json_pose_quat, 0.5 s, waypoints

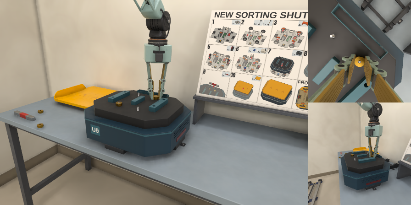R 948 -52 187, 0 0 -100, 58 -82 0, 26. Base. Camera 52 -495 510, 84 42 -34, 46 -89 3
{"arm": {"position": [0.948, -0.052, 0.187], "rotation": [0.000, -0.953, -0.302, 0.001], "gripper": 0.026}, "base": [0.000, 0.000, 0.000]}

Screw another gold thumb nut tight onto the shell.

{"arm": {"position": [0.949, -0.052, 0.187], "rotation": [0.000, -0.997, -0.078, 0.001], "gripper": 0.013}}
